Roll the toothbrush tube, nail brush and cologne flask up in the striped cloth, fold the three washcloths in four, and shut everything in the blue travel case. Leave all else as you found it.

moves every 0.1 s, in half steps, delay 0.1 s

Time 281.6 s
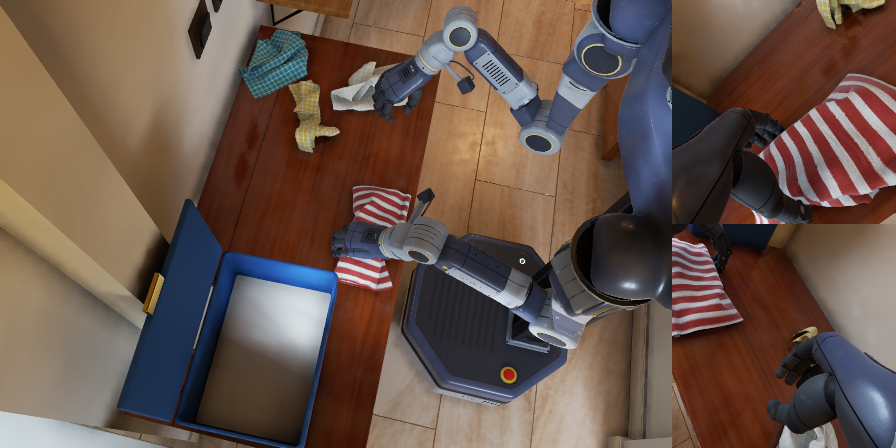C568 R533779427501600499407500462026t515527624i521567625m504567626r487568622l472570609e612772415 L515800356502600502593499463088t515505625i521401625m504402625r487401621l472401605e605771311

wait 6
L503478499
L504456500
L504446502
L503446497501502503500
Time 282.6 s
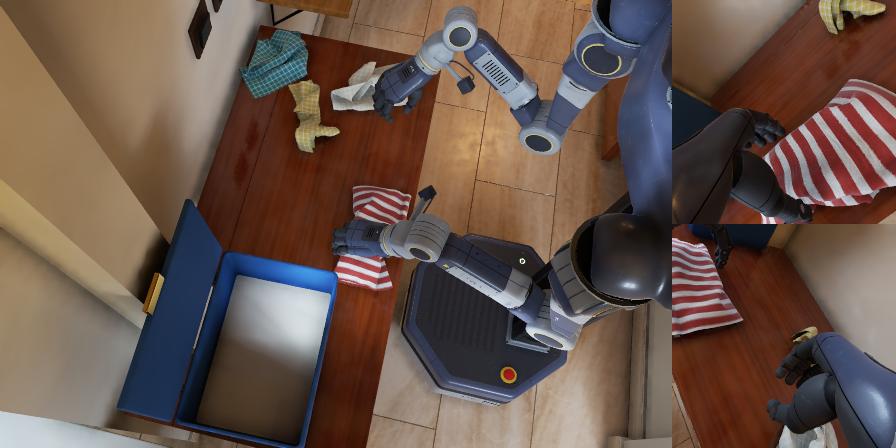C568 R533779427501600499407500462026t515527624i521567625m504567626r487568622l472570609e612772415 L516796356502600502593499463088t515504625i521401625m504402626r487401621l472401605e603772310

L507458479499506502500
L512470459498510499500
L513474451498512499500
L514476449497512501500
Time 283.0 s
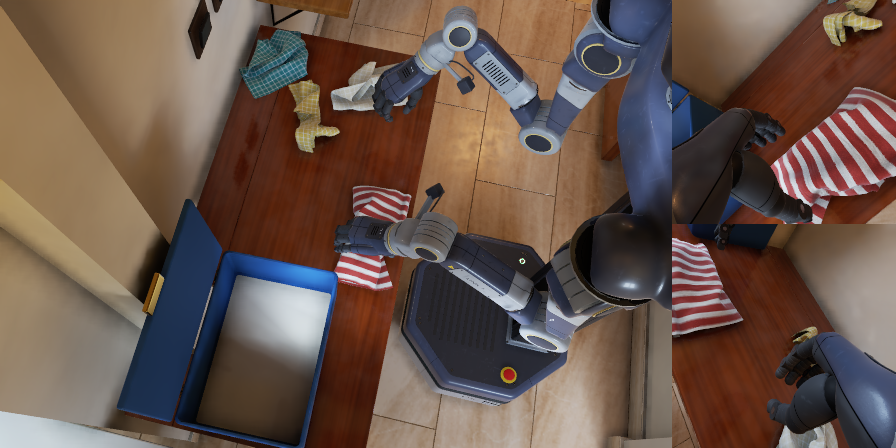C568 R533779427501600499407500462026t515527624i521567625m504567626r487568622l472570609e612772415 L517786352501600502591500459088t515504625i521401625m504402626r487401621l472401605e601772310

L514476449497512501500
L515476452497512501500
L513476451497512501500
L512476455497512501500
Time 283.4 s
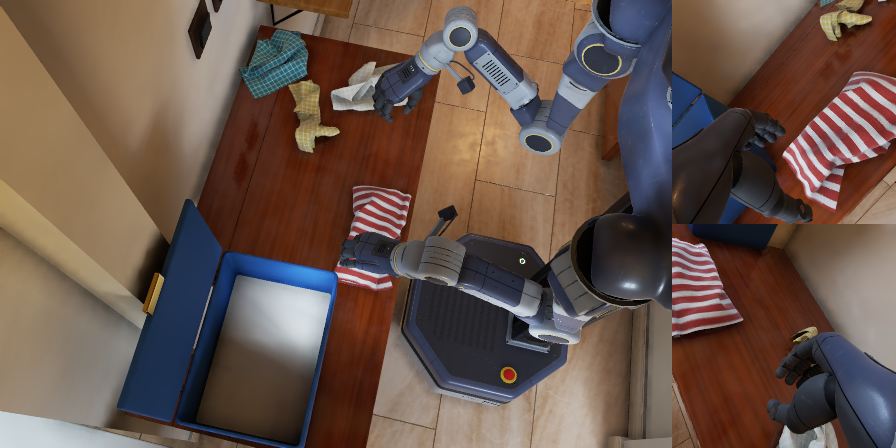C568 R533779427501600499407500462026t515527624i521567625m504567626r487568622l472570609e612772415 L520781341500600500587500450088t515504625i521401625m504402626r487401621l472401605e604771312

L508484473500508500500
hold
hold
L503500499
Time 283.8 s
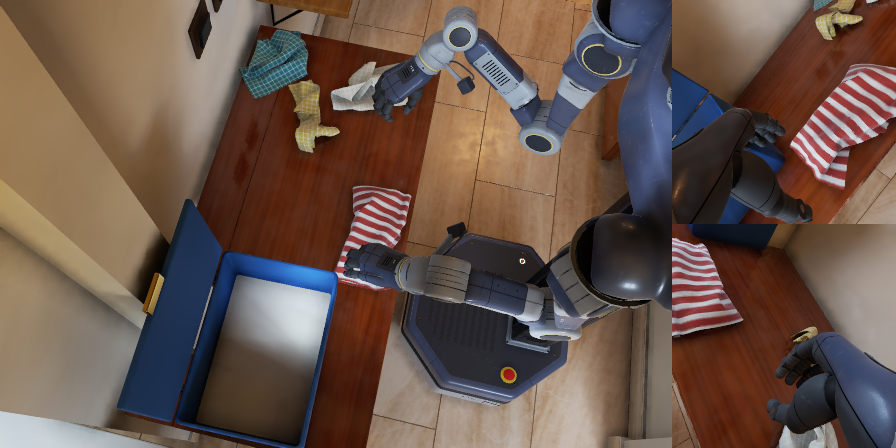C568 R533779427501600500407500462026t515527624i521567625m504567626r487568622l472570609e612772415 L521778335500600500584500445088t515504625i521401625m504402626r487401621l472401605e603772313

R504500495t500495500i500505500m500505499r500505500l500505500 L503500499
R517502473499506508500t500488500i500512500m500512499r501510500l500511500
R530502448497512516500m500511500r501510500
R537502438496514518500r500507500l500507500
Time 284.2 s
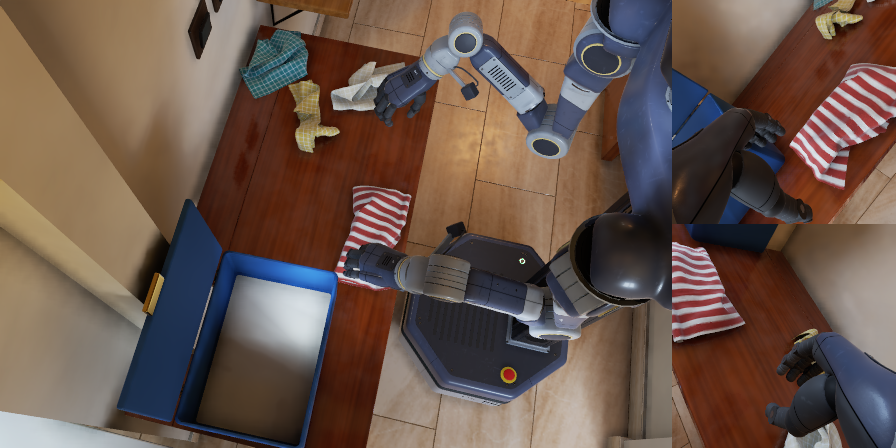C568 R535779423497600499406496465041t515519624i521575625m504575625r488575622l472578610e615773413 L521778335500600499584500445088t515504625i521401625m504402626r487401621l472401605e603772313

R538504436494514517500
R537506438494512517500
R536506440496512518500
R534504439497514516500
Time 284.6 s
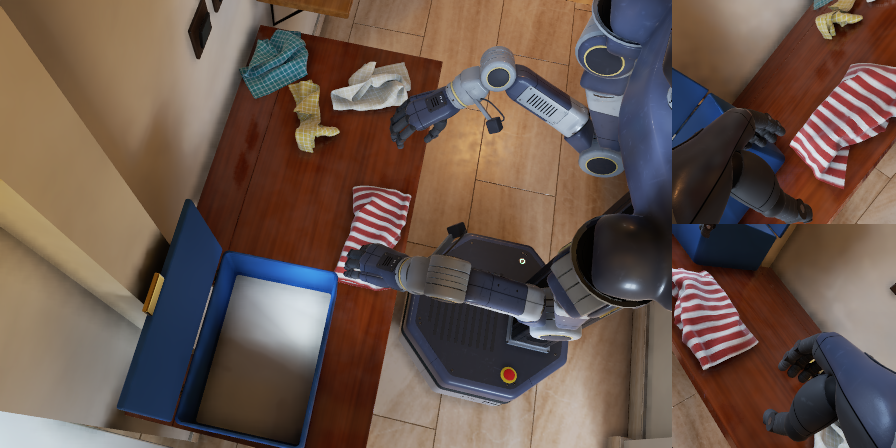C568 R543780409483598496405482476049t515515624i521579625m504579625r487580622l472582610e639767399 L521778335500600500584500445088t515504625i521401625m504402626r487401621l472401605e603772313

R535504437496514518500
R537504438496512518500
R535504441495512515500
R521502463497508512500
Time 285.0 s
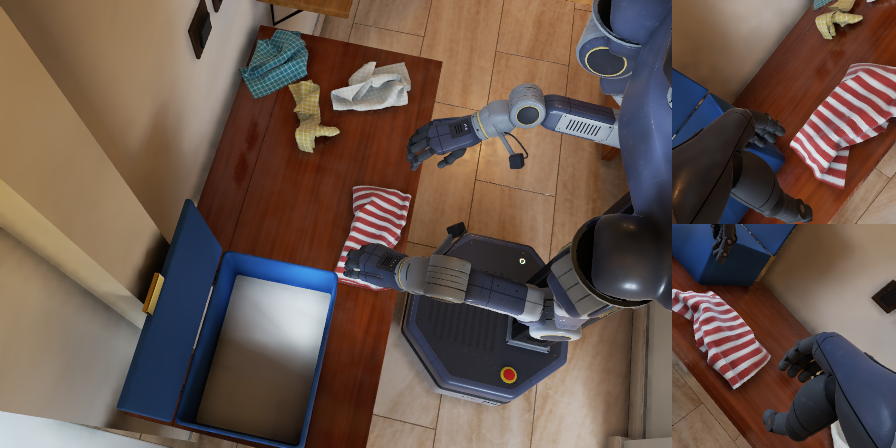C568 R550781395470595495406470486050t515515624i521579625m504579625r487580622l472582610e662751390 L521778335500600500584500445088t515504625i521401625m504402626r487401621l472401605e603772313

hold
hold
hold
hold
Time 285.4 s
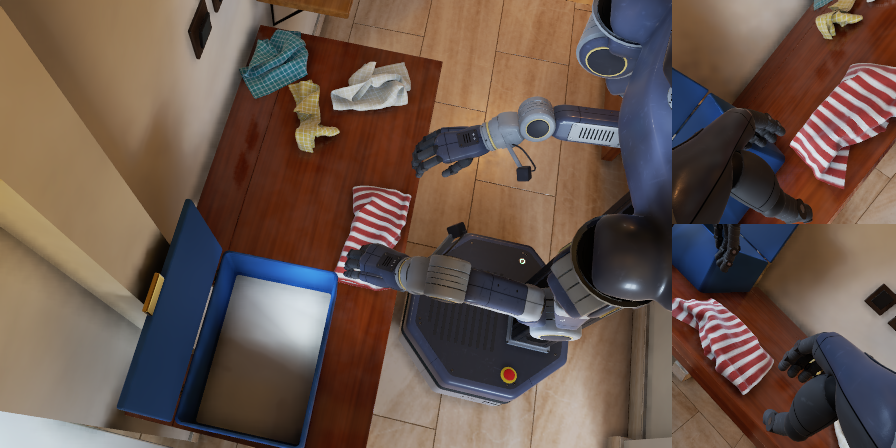C568 R551781392466594495407466489050t515515624i521579625m504579625r487580622l472582610e669743387 L521778335500600500584500445088t515504625i521401625m504402626r487401621l472401605e603772313

hold
hold
Re505510528
Re506518553
Re505516557
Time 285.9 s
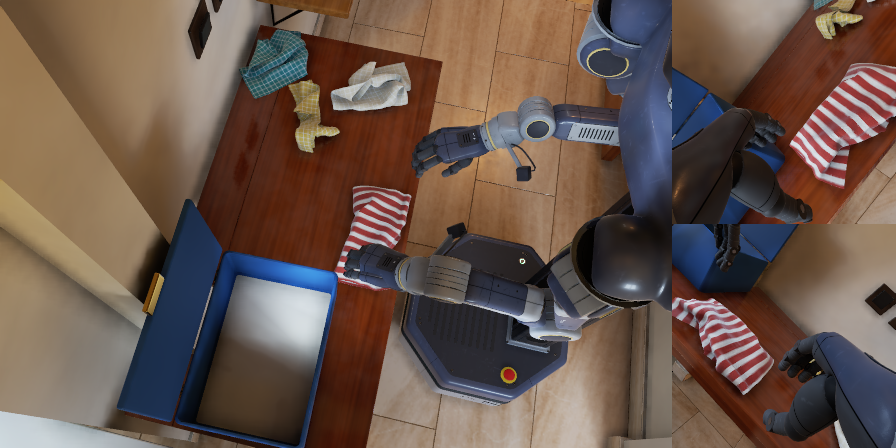C568 R551781392466594495407466489050t515515624i521579625m504579625r487580622l472582610e669744390 L521778334500600500584500445088t515504625i521401625m504402626r487401621l472401605e603772313

Re501514555
Re499514555
Rt500501500i500499500m500499500r500499500e498514554
R492502490500500496500t500510500i500491500m500491500r500490500l501492500e482526536
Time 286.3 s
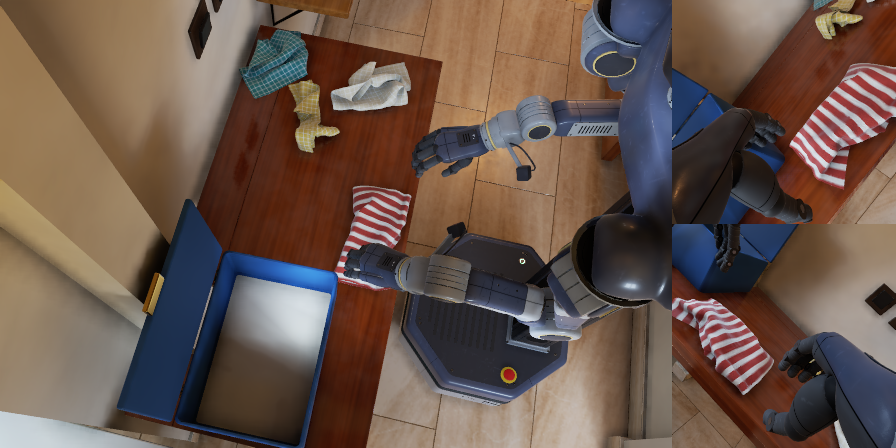C568 R551781392466594495407466489050t515515624i521579625m504579625r487580622l472582610e670747403 L521778335500600500584500445088t515504625i521401625m504402626r487401621l472401605e603772313

R478504475501502492500t500512500i500488500m500488500r500488500l501489500e456542504
R471508467501504487500t500511500i500488500m500488500r500487499l500490500e443548485
R467508465501504487500t500510500i500489500m500489500r500494499l500490500
R467506465501504487500t500507500i500496500m500495500r500494500l500494500
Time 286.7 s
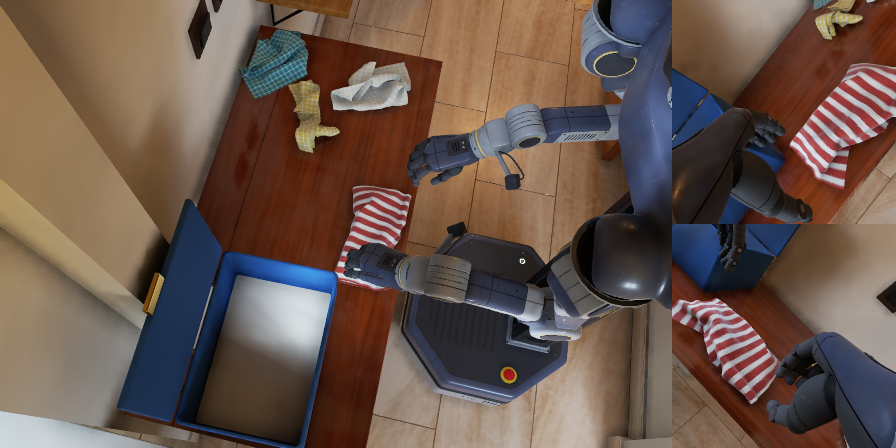C568 R547782386473596496404473490025t515526624i521567625m504567625r487566622l472571610e662755406 L521778335500600500584500445088t515504625i521401625m504402626r487401621l472401605e603772313

R469508466501504487500t500502500i500495500m500496500r500496500l500495499
R469508466501502487500t500502500l500496499
R468506464501502487500t500502499i500497499m500498499
R468506464500504489500t501512496i500494498m500496498
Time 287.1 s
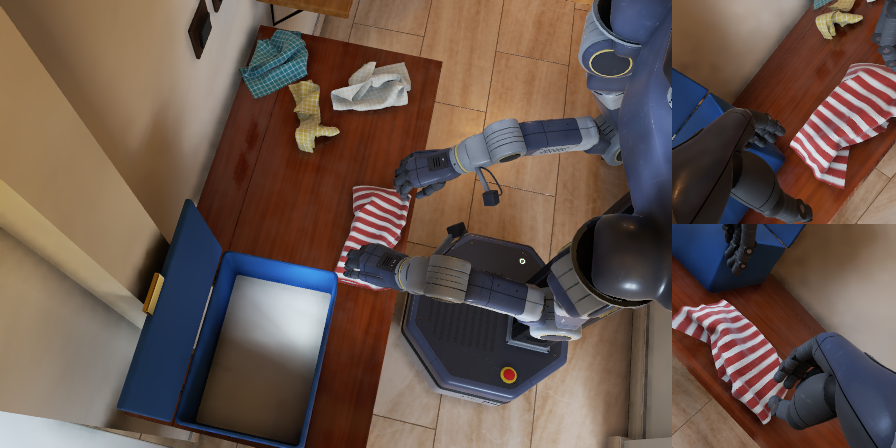C568 R539784379483598498402483492015t515531624i521561625m504561626r487562622l472564609e645766406 L521778335500600500584500445088t515504625i521401625m504402626r487401621l472401605e603771313

R469508466500504489500t500502500i500499500m500499500
R470514469499502487500t500507498i500496499m500498499
R472526470499502487500t501510496i499494498m500497499
R474532471501502487500t499496502i500503501m500502501
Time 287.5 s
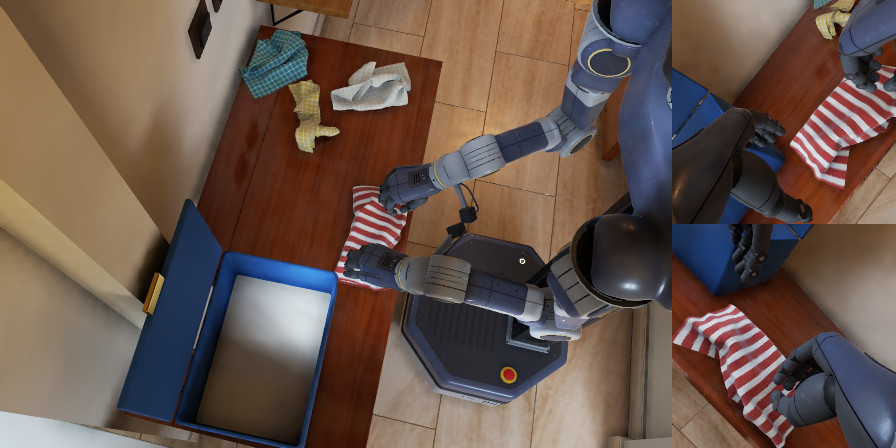C568 R533787371492600499400492495005t516538622i521557624m504559624r487562621l472563609e623772413 L521778335500600500584500445088t515504625i521401625m504402626r487401621l472401605e603771313

R474534471501502487500t499492503
R481524478500502491500m500503501
R493508492
R501500498498500499500
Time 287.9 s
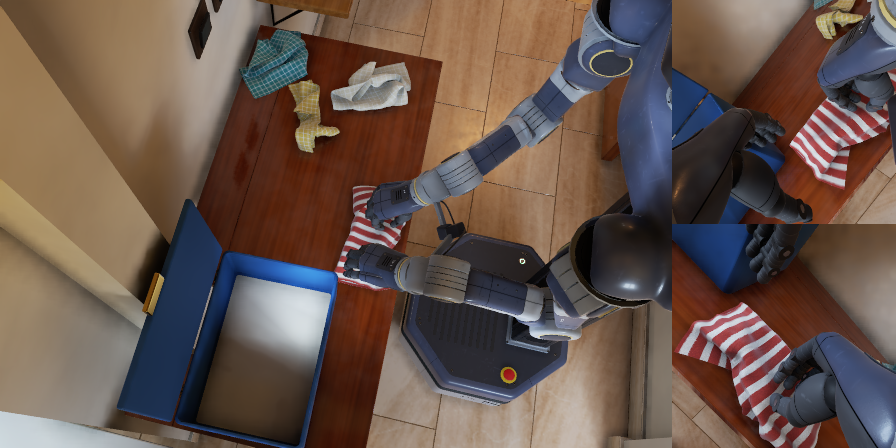C568 R528794366501600500400501496012t515534624i521561625m504561625r487562621l472563609e606772419 L521778335500600500584500445088t515504625i521401625m504402626r487401621l472401605e603771313

hold
R502498501
R502500501
R502506501
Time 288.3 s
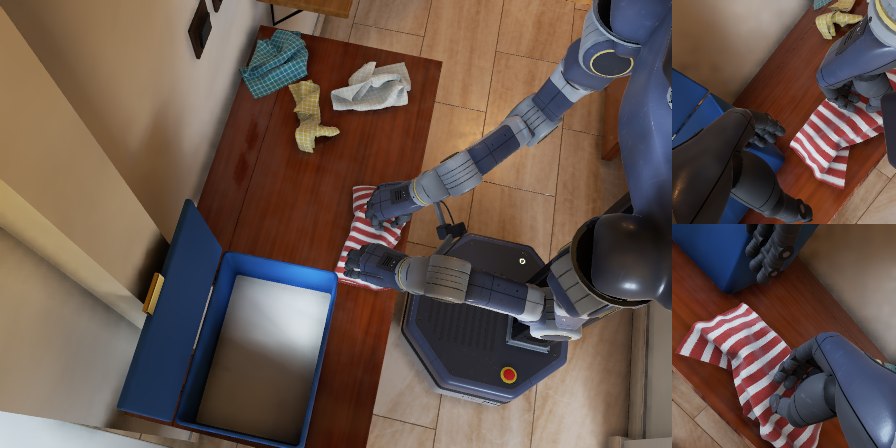C568 R528794366501600499400501496013t515533624i521561625m504561625r487562621l472563609e605772419 L521778335500600500584500445088t515504625i521401625m504402626r487401621l472401605e603771313

R502508501
R502508501
R502508501
R502508501
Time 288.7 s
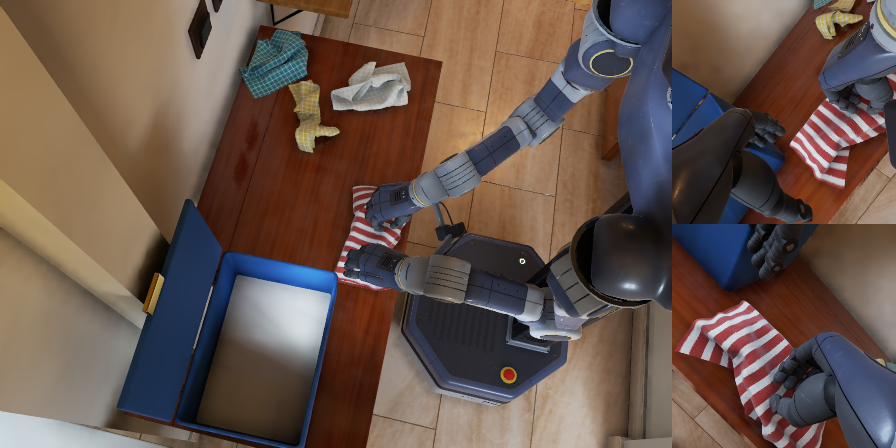C568 R528796366501600499400501496013t515533624i521561625m504561625r487562621l472563609e607772419 L521778335500600500584500445088t515504625i521401625m504402626r487401621l472401605e603771313

R503508499
R503508499
R502508501
R502510501
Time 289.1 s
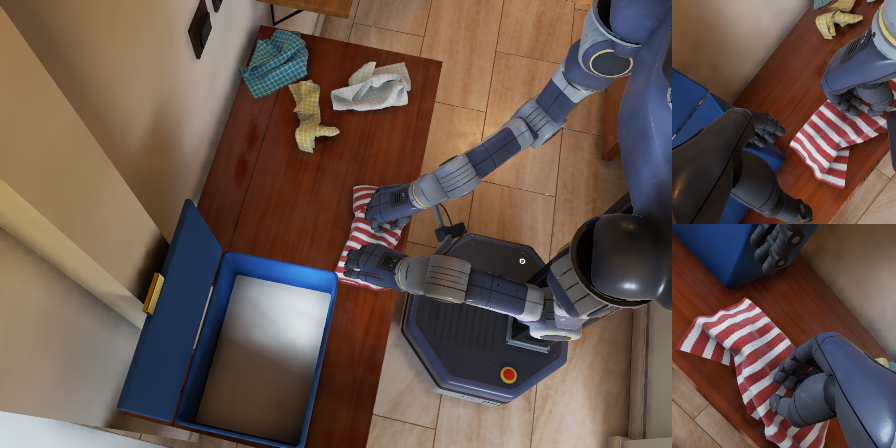C568 R528797366500600499400500496012t515533624i521561625m504560625r487562621l472563609e608772419 L521778335500600500584500445088t515504625i521401625m504402626r487401621l472401605e603771313

R502498501
R502498501m500502501
Rm500502501
Rm500501501
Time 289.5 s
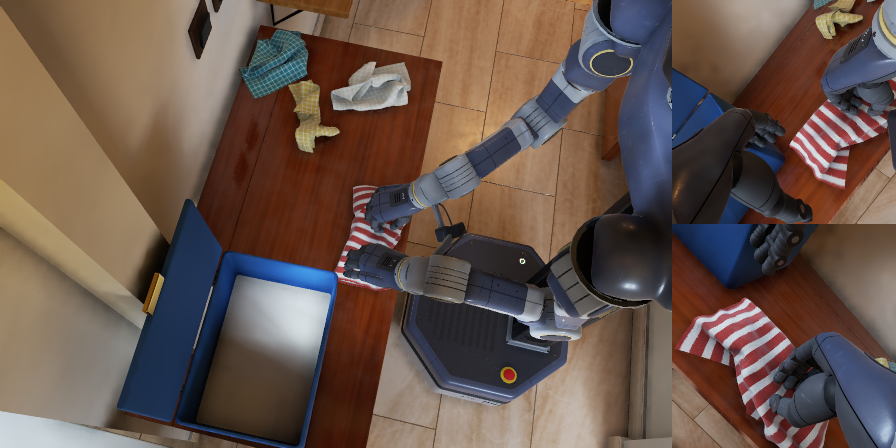C568 R528797366501600499400501496012t515533624i521561625m504560625r487561621l472563609e608772419 L521778335500600500584500445088t515504625i521401625m504402626r487401621l472401605e603771313

hold
hold
hold
R500500500
R496498500
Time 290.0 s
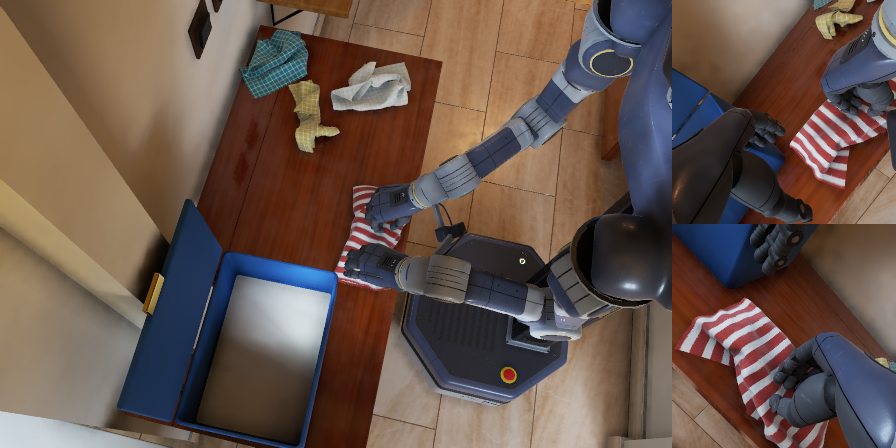C568 R528797366501600499400501496013t515533624i521561625m504560625r487561621l472563609e608772419 L521778335500600500584500445088t515504625i521401625m504402626r487401621l472401605e603771313

R495498502m499502500
R495500502
R495500502502500501500
R495498502
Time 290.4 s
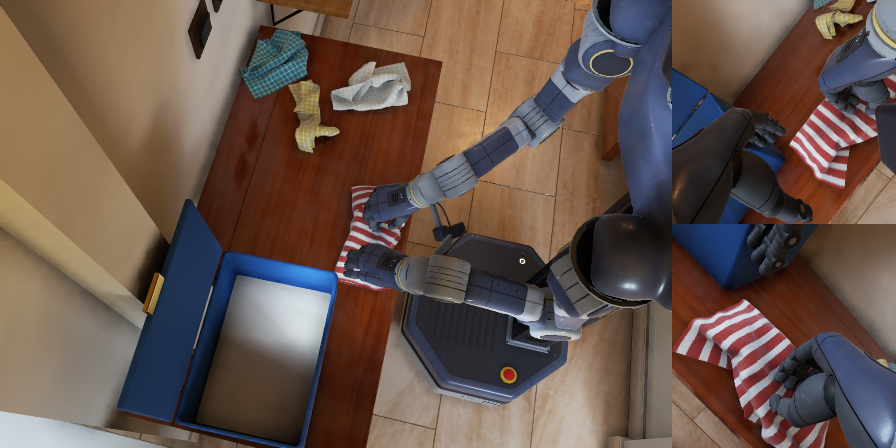C568 R527797367501600499400501496013t515533624i521561625m504561625r487561621l472563609e607772419 L521778335500600500584500445088t515504625i521401625m504402626r487401621l472401605e603771313

R495498502m500501501
R494498504m501500501
R493500501
R493500501
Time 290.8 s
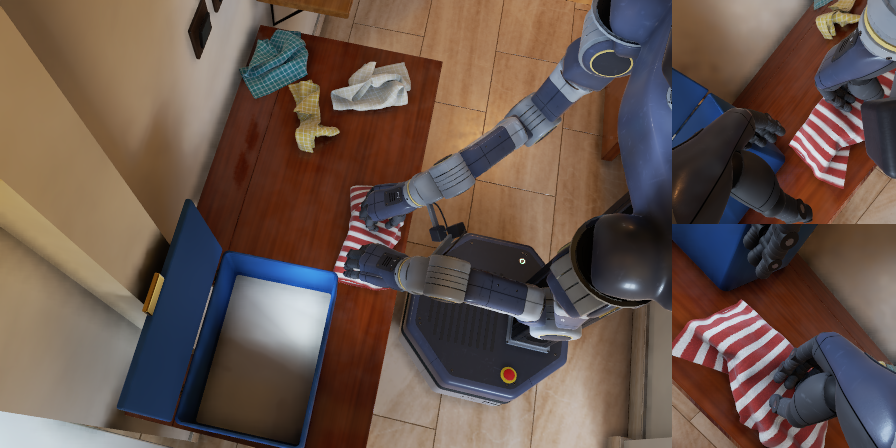C568 R525797367500600500400500496013t515533624i521561625m504561626r487561621l472563609e605771420 L521778335500600500584500445088t515504625i521401625m504402626r487401621l472401605e603771313

R492500503
R492500503m500501500
R492502503
R492502503
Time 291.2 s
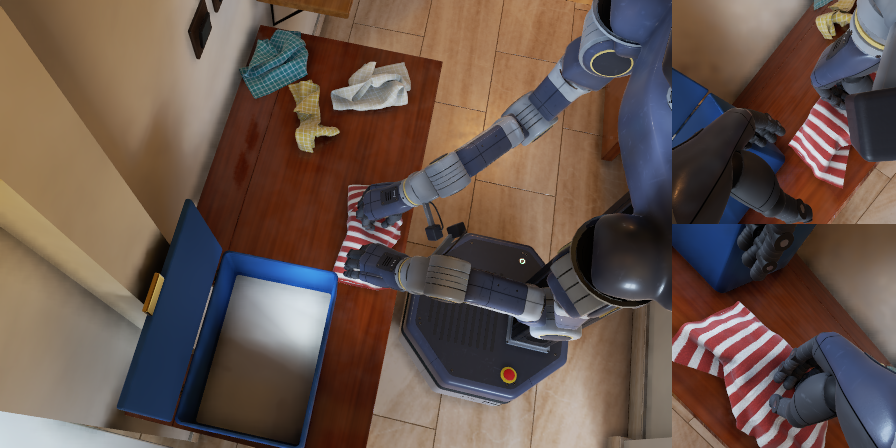C568 R523797367500600500400500496013t515533624i521561625m504560625r487561621l472563609e603771420 L521778335500600500584500445088t515504625i521401625m504402626r487401621l472401605e603771313

R492500503
R493500501
R493500501
R494500504
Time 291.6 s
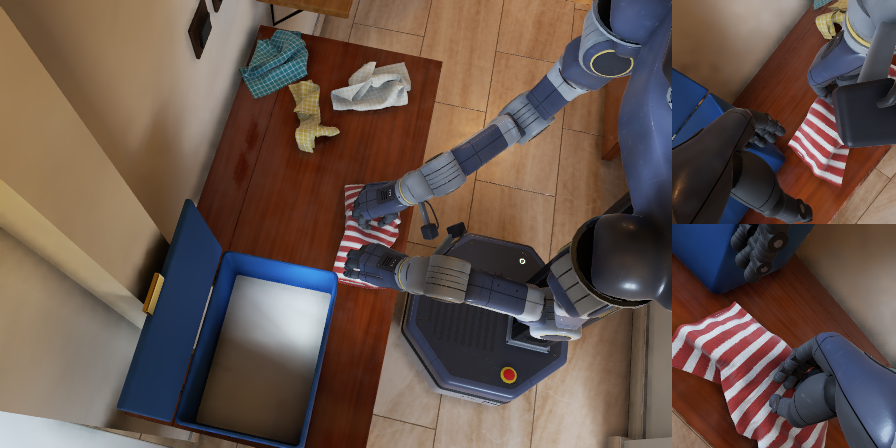C568 R521797368500600500400500496013t515533624i521560625m504561625r487561621l472563609e601771420 L521778335500600500584500445088t515504625i521401625m504402626r487401621l472401605e603771313

R495502502
R493502501
R493500501m499502501
R492500503
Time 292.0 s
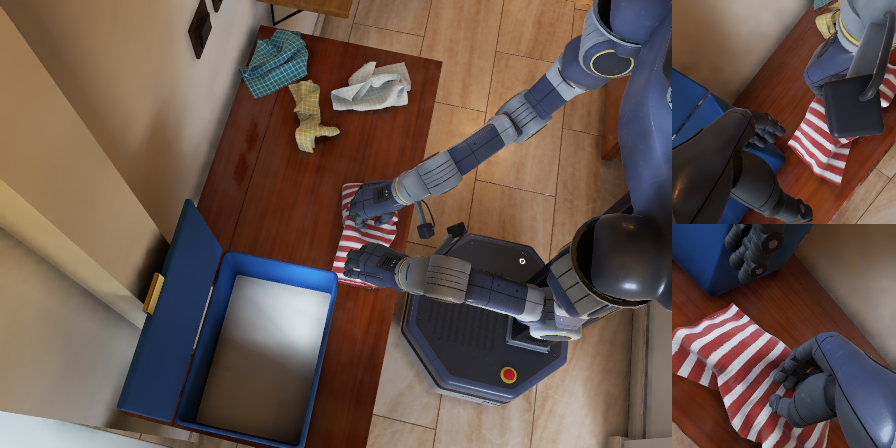C568 R519797368500600500400500496012t515533624i521560625m504560625r487561621l472563609e600770421 L521778335500600500584500445088t515504625i521401625m504402626r487401621l472401605e603771313

R492500503
R494502504
R495502502
R493500501m500501500
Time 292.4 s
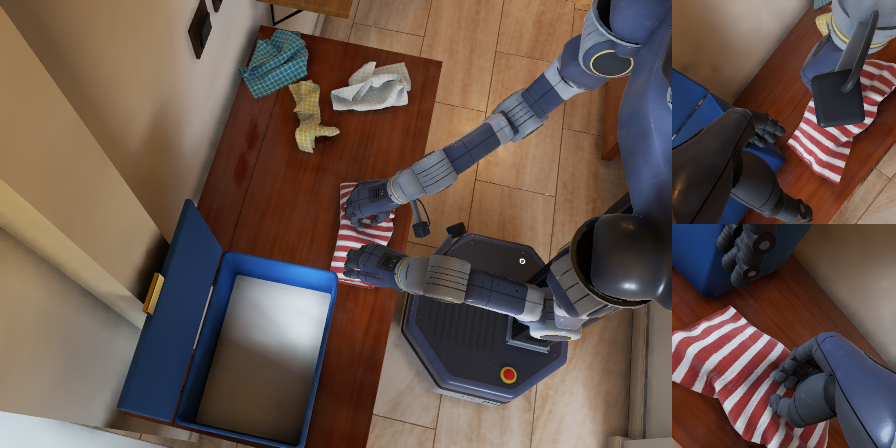C568 R517797369500600500400500496013t515533624i521560625m503561626r487561621l472563609e598770421 L521778335500600500584500445088t515504625i521401625m504402626r487401621l472401605e603771313

R492500503
R492500503i500501500m501501500
hold
hold
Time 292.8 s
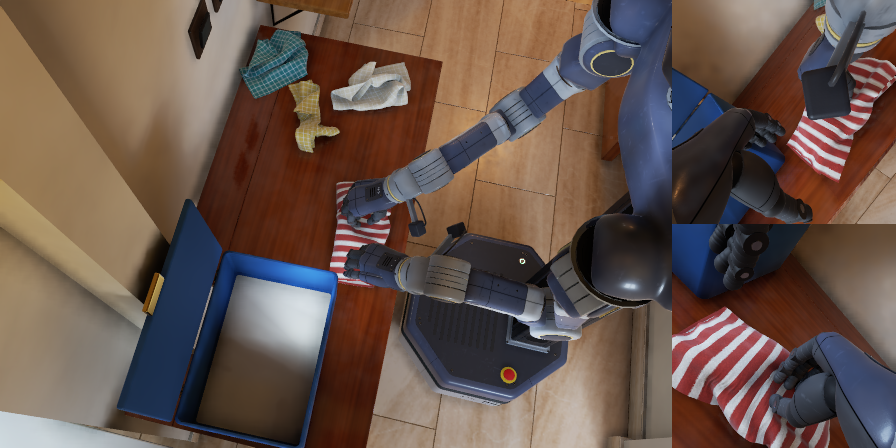C568 R515797369500600500400500496013t515533624i521560625m504561625r487561621l472563609e596770421 L521778335500600500584500445088t515504625i521401625m504402626r487401621l472401605e603771313

hold
hold
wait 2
Le499500488
Rm499501500
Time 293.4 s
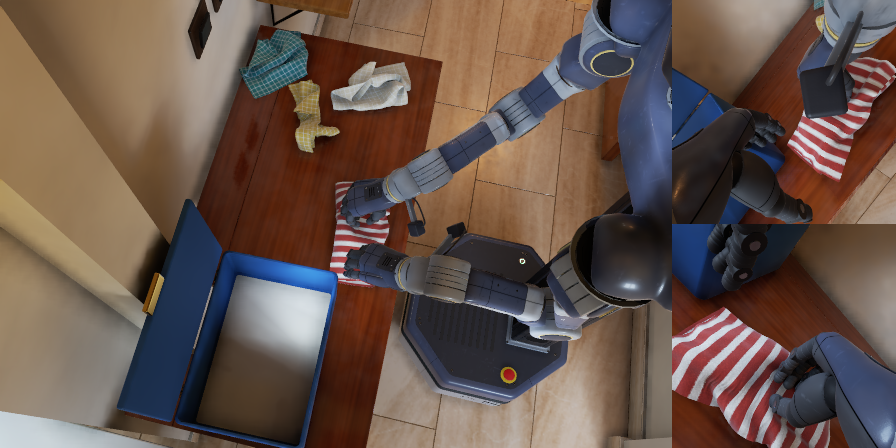C568 R515797369500600500400500496013t515533624i521561625m504561625r487561621l472563609e596770421 L521778335500600500584500445088t515504625i521401625m504402626r487401621l472401605e603771313

Le497500488
hold
hold
Rm500500501 Le498500490
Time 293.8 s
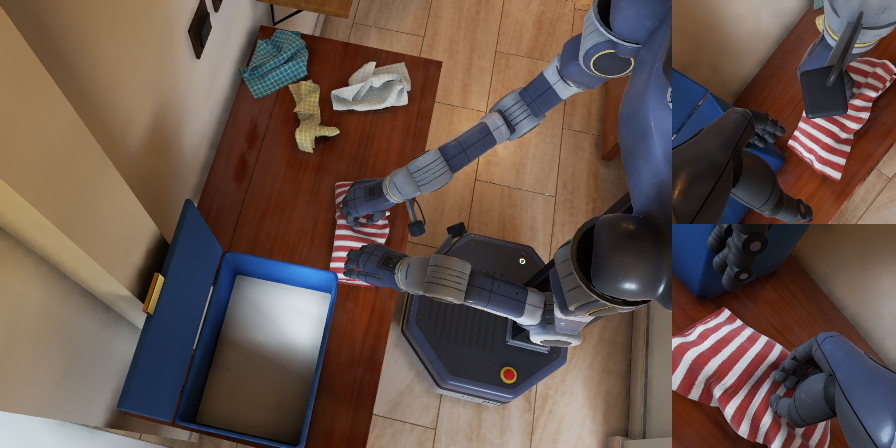C568 R515797369500600500400500496013t515533624i521561625m504561625r487561621l472563609e596770421 L521778335500600500584500445088t515504625i521401625m504402626r487401621l472401605e603771310

hold
hold
Le498500490
Rt500496500i500503500m500505500r500503500l500504500 Lt500497500i500505501m500503500r500504500l500503501
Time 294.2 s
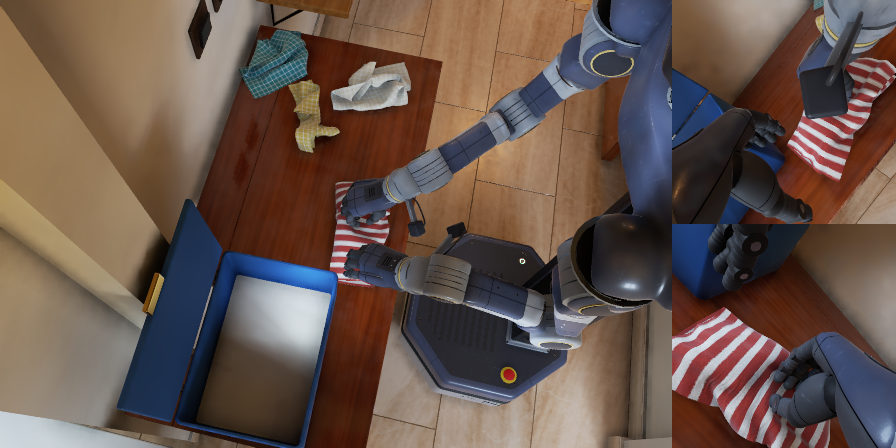C568 R515797369500600500400500496013t515533624i521561625m504560626r487561621l472563609e596770421 L521778335500600500584500445088t515504625i521401625m504402626r487401621l472401605e602771309

R504486502t500488500i500513500m500515500r500510500l500511501 L504498500500498500500t500489500i500513501m500511500r500513500l500510504
R505472504499500502500t500481500i500524500m501524499r500516500l499516501 L505500494500496500500t500489500i500513500m500511500r500513500
R506464505i500517500m501517499l500515500 L507500494500496500500t500490500i500510500m500512500r500513500l500510502
R511464505i500507500m500507500r500510500 L507500494500496500500i500502500m500502500r500504500l500505501
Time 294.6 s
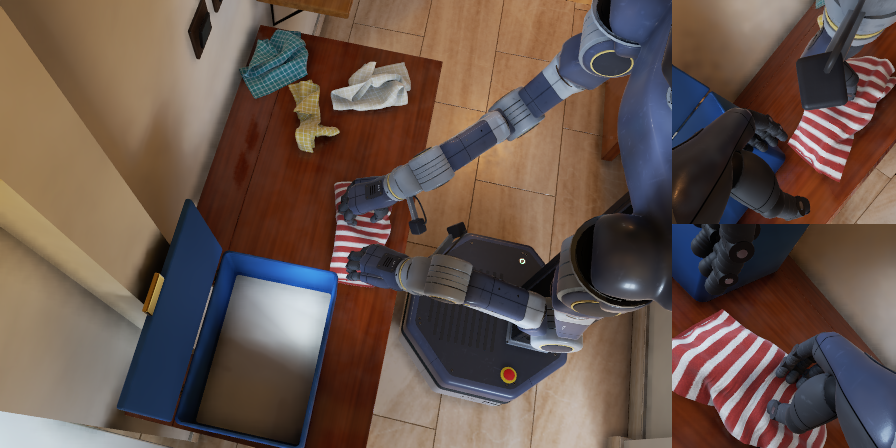C568 R515794370500600500400500496036t515523624i521573625m504574625r487571621l472574610e596769422 L521778334500600500585500447069t515496625i521413626m504410626r487412621l472409609e603771308

R523474513499500508500 L508502497501492503500t500493500i500502500m500502500r500504500l500504500e519496487
R539484524499500517500m500498500 L511506500502490505500t500500499m500503500
R549488529499500522500m500499500 L514506502503490508500t500497500i500504500m500505500l500502500
R549488529500500524500 L515506500503488508500t500494500m500502500
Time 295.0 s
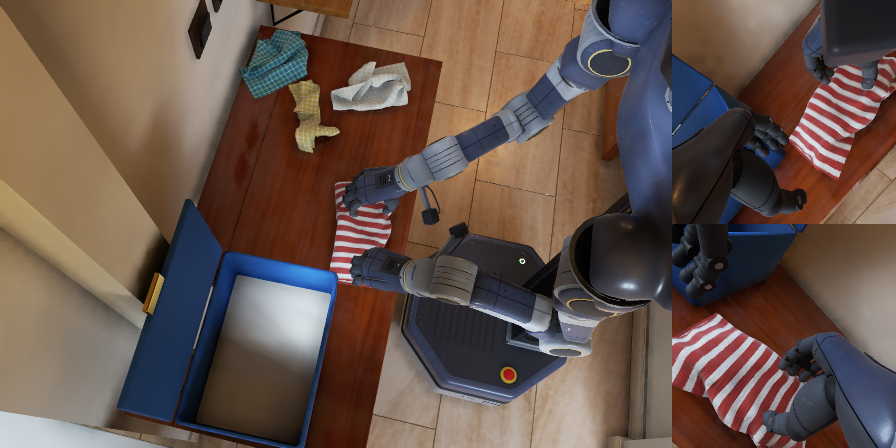C568 R520788373493600499400493496052t515513624i521580625m504581625r487580621l472582609e605771420 L523779333499600501587502451058t515489625i521416626m504415626r488418621l472416610e608770305

R546490530500502524500 L514508502503488508500t501480498i500510499m500505499
R546492530501502522500 L512510503503488508500t500498500i500502500m500502500
R546492530501500522500 L510510502502488505500t500505500i500499500m500501500
R548492530499500522500 L512508503502488505500
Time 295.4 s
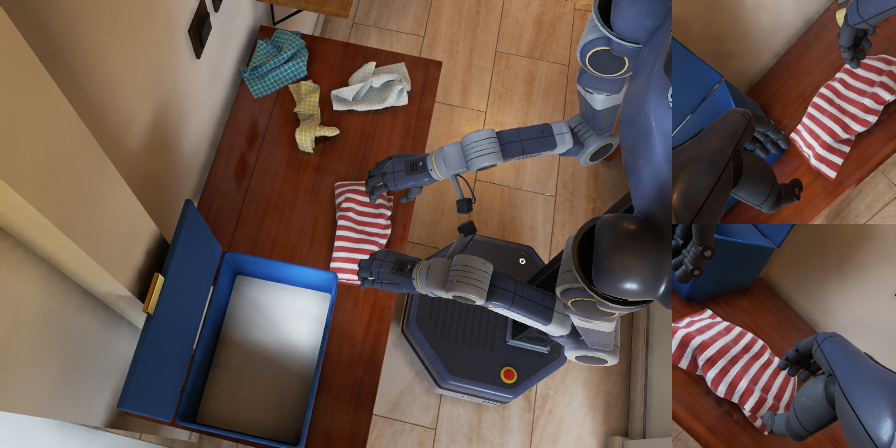C568 R529786379475597499403475497052t515513624i521580625m504581625r487580621l472582609e636769406 L525781334492600502591508460040t516477624i521424625m504421625r488419621l472417610e618767301

R548492530499502522500 L512508503503488508500
R547492528501502522500 L513510501503490508500
R540498518501502522500 L513514506503488508500
R532508508498502523500 L512518512503488508500
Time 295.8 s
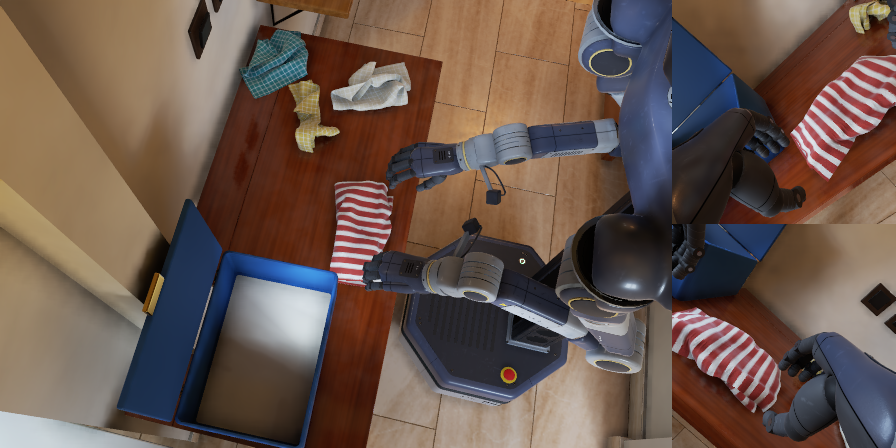C568 R539784386459591499409459498052t515513624i521580625m504581625r487580621l472582609e660756400 L527783334487599504594513468052t515487624i521420626m504420625r488419621l472417610e626763298

R529514500498500523500 L511522514500490509500
R527512499501500522500 L511522514500490509500
R527512499501502522500 L511522514502488510500
R527512499498502523500 L511522514502488510500
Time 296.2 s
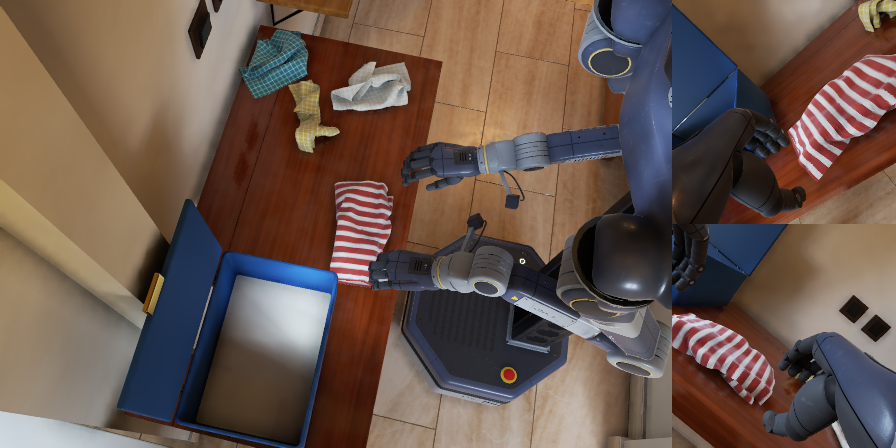C568 R545785387444583500417444499052t515513624i521580625m504581625r487580621l472582609e671742392 L530787337480598503595520477052t515487624i521420626m504420625r488419621l472417610e634757296

R527510499498500523500 L511522514500490509500
R527512499501500522500 L511522514501490507500e526482516
R526512501499502522500 L511522514503488508500e527482523
R526512501498502523500 L510522516502488510500e529478533
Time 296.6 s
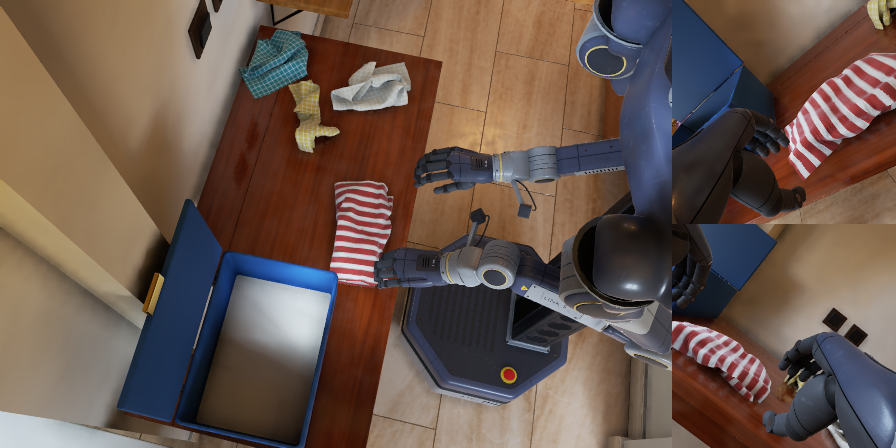C568 R551788387431572500428431499052t515513624i521580625m504581625r487580621l472582609e672734381 L532792340474596503595527485052t515487624i521420626m504420625r488419621l472417610e640753299

R527512499500502524500 L511522514500488509500e528476544
R524512500499502522500 L511520514500490509500e528474550
R514508502501500513500 L506512511e517484534
Le506494511
